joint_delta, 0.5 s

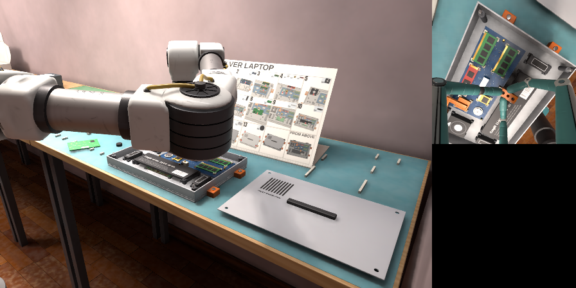R joints 86 67 -73 105 -93 98 40, 496 -305 27, 0 0 -100, -100 5 0, 12, tips 0 -10 163, 12 6 166, -12 5 166. Torso joints 262. Base. Camera -113 -816 418, 76 52 -39, 56 -83 -1

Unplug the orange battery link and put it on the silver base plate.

R480648525462518490320488t500502498i495499497m505500498 B500500500
